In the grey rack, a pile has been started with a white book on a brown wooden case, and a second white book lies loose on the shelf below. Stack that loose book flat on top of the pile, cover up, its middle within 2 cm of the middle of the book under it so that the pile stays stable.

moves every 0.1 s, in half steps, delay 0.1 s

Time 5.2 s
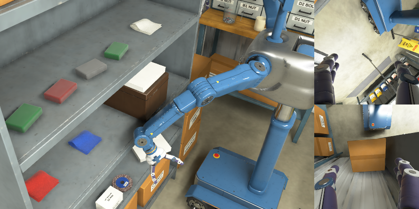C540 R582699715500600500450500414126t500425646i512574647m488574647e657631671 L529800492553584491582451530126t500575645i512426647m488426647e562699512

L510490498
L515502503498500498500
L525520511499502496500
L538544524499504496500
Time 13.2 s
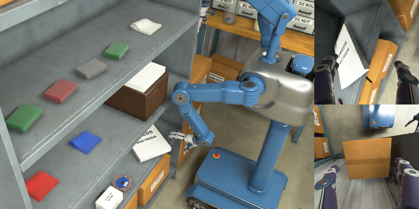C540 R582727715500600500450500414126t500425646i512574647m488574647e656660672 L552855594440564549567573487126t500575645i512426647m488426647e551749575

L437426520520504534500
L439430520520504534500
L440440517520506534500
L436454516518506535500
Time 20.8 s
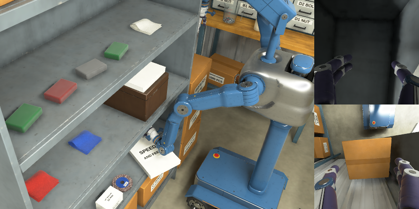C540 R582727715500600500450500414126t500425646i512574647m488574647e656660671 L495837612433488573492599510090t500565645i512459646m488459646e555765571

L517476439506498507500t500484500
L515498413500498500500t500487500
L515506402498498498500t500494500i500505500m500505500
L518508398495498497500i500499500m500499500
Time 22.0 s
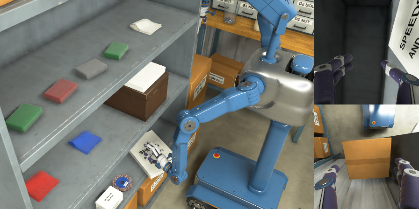C540 R582727715500600500450500414126t500425646i512574647m488574647e656660672 L507837555428493569495600505068t500544646i512459646m488459646e556763537

L534516404492494494500
L537528410490494492500
L540542421490494490500
L543560447492494490500
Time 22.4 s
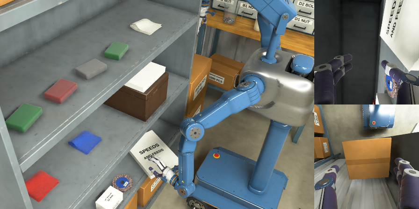C540 R582727715500600500450500414126t500425646i512574647m488574647e656660672 L513842535425502566501600498068t500544646i512459646m488459646e561766527

L545578480494494493500
L545588508497492497500
L548586530
L547572537502494502500
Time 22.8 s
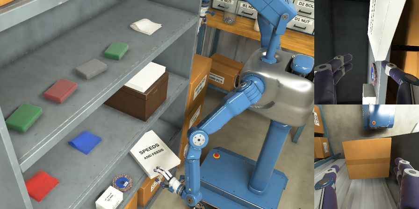C540 R582727715500600500450500414126t500425646i512574647m488574647e656660672 L524861532423507563505600495068t500544646i512459646m488459646e573786532

L542554532502494502500
L529532520502496502500
L512514510
hold
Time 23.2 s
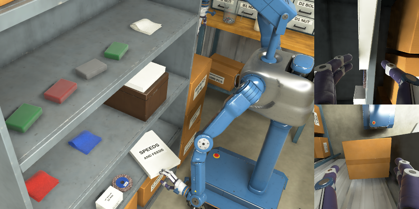C540 R582727715500600500450500414126t500425646i512574647m488574647e656660672 L530869537421505561504600497068t500544646i512459646m488459646e580794535

L502498502
hold
hold
L498498517500502500500
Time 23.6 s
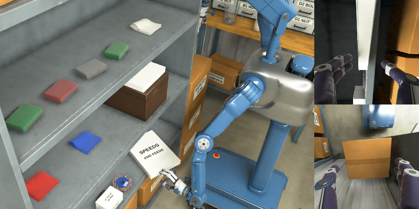C540 R582727715500600500450500414126t500425646i512574647m488574647e656660672 L530869537421505561504600497068t500544646i512459646m488459646e580795536

L496498538502506502500
L493498561503510503500
L492496574503514503500
L494498573502514502500
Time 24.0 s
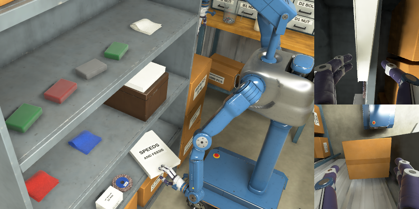C540 R582727715500600500450500414126t500425646i512574647m488574647e656660671 L528869547424503565502600498068t500544646i512459646m488459646e578794539

L495498567502512502500
L494496557502510502500
L497496550502510502500
L498496537500508502500
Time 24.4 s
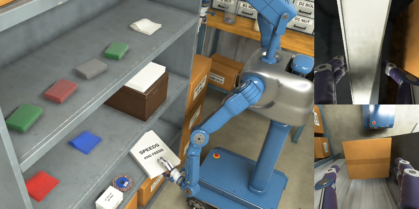C540 R582727715500600500450500414126t500425646i512574647m488574647e656660671 L527869562431501572501600500068t500544646i512459646m488459646e575793546

L498498529500506502500
L500498516
hold
hold
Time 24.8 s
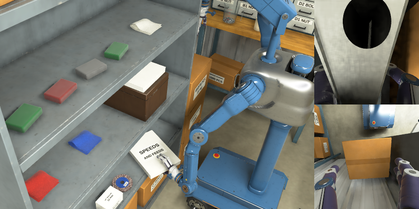C540 R582727715500600500450500414126t500425646i512574647m488574647e656660671 L526870566432500574500600500068t500544646i512459646m488459646e575793547

hold
Lt500481500i500515500m500515500
Lt500480501i500515501m500515501
Lt500470493i500521496m500521496
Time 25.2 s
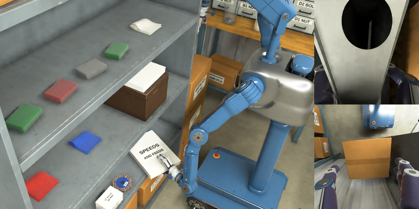C540 R582727715500600500450500414126t500425646i512574647m488574647e656660671 L526870566432500574500600500047t500531646i512467647m488467647e575793547

Lt500472491i500520495m500520495
Lt500473488i500520494m500520494
Lt500477489i500520493m500520493
Lt500477489
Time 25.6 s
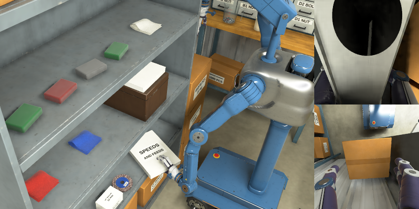C540 R582727715500600500450500414126t500425646i512574647m488574647e656660672 L526869566432500574500600500025t500515642i512474646m488474646e575793547

hold
hold
L503484497
L503468497
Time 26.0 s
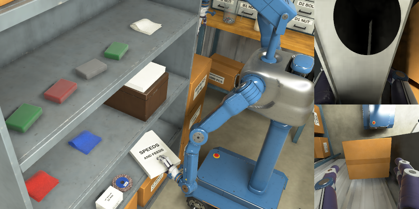C540 R582727715500600500450500414126t500425646i512574647m488574647e656660672 L526869566432500574500600500024t500515643i512474645m488474645e575793547

L500448498
L500434500
L502420500
L502412502503504503500
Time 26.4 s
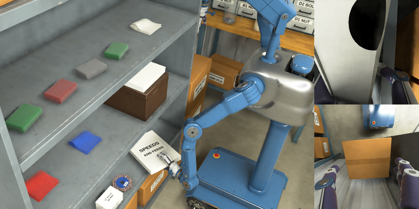C540 R582727715500600500450500414126t500425646i512574647m488574647e656660671 L526860565432503573502600498024t500517643i512477645m488476645e566784547

L513414503505514505500i500516494m500517494
L525424503506526507500
L533436503508534506500
L537444502508538506500
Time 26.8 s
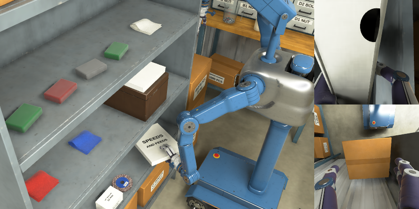C540 R582727715500600500450500414126t500425646i512574647m488574647e656660671 L531843567444502583501600499024t500518643i512477645m488476645e557764537

L541448501507538505500
L541448501507538505500
L542450503507538505500
L544450502507538505500
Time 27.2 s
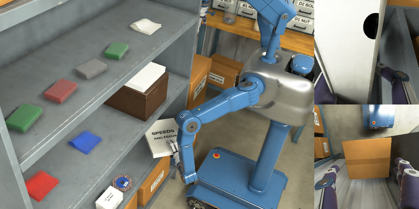C540 R582727715500600500450500414126t500425646i512574647m488574647e656660671 L540834568468500595501600501024t500518643i512477645m488476645e556755527

L545450500509538504500
L545450500509538504500
L545452500509538502500
L548450502508538500500
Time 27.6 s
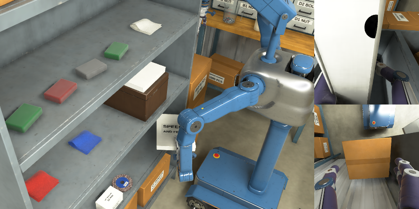C540 R582727715500600500450500414126t500425646i512574647m488574647e656660672 L549826569491497600500600503024t500518643i512477645m488476645e557749522

L547450500508538500500
L547450500510538500500
L547450500510538500500
L545450500510536498500
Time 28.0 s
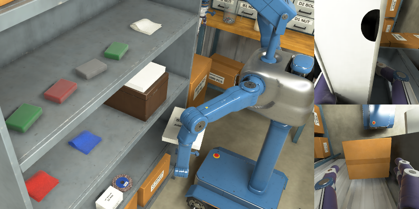C540 R582727715500600500450500414126t500425646i512574647m488574647e656660672 L559818569518494598502600506024t500518643i512477645m488476645e560741516

L538454498508530498500
L528464496508522498500
L518476496
hold
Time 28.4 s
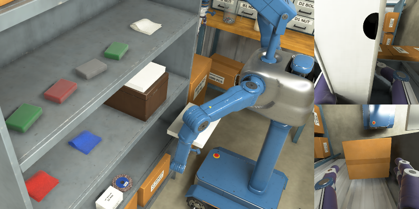C540 R582727715500600500450500414126t500425646i512574647m488574647e656660671 L566811569537492593503600508024t500518643i512477645m488476645e562737512

hold
hold
hold
hold
